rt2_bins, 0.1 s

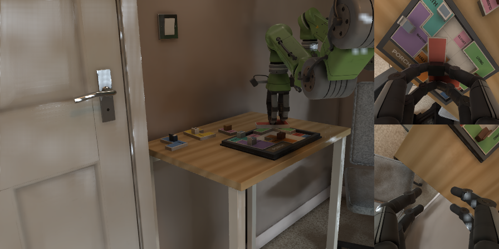R 446 -301 940, 0 0 -100, 72 69 0, 52, tips 19 -34 147, 18 34 146, -18 34 147, -18 -34 147. L 387 -13 884, 0 1 -100, 72 -69 -1, 19, tips 18 17 146, 18 -18 146, -18 -4 142, -18 5 142. Base. Camera -219 892 1162, 73 -63 -26, -66 -75 -5

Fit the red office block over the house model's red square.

0 128 128 128 128 128 128 150 128 128 128 128 128 128 128 128 128 128 128 128 129 119 128 129 128 100 247 128 128 128 128 128 128 128 128 128 128 128 128 128 128 128
